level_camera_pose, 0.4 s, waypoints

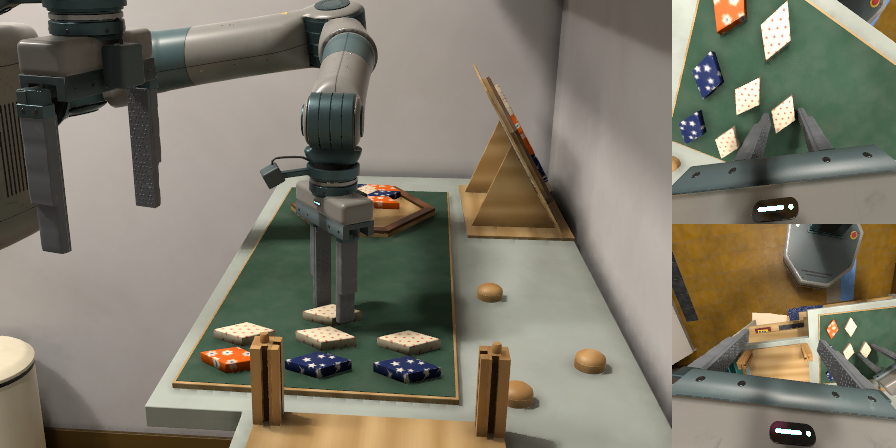R -216 236 723, 0 100 0, 37 0 93, 128. L -4 468 1029, 0 100 0, -50 0 86, 52. Base. Camera 500, 0 32 95, 100 0 0
R446559431500600500537500593128 L499617507500600500450500586052 B500500500

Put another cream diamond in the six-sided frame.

L499617507500600500450500587001
